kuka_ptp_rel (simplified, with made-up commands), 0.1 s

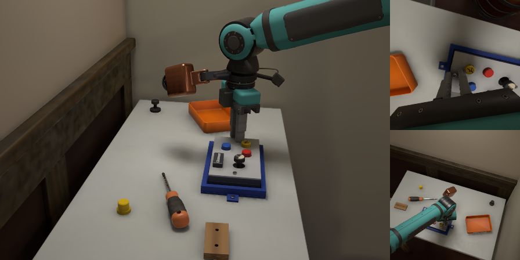R joints 10 11 100 0 69 -52, 740 -115 52, -1 0 -100, -67 74 1, 17. Camera 498 747 470, 34 -84 -42, -92 -39 3

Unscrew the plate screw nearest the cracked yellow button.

PTP_REL {A1 0.04, A2 0.04, A3 -0.02, A4 0.14, A5 0.01, A6 11.71}
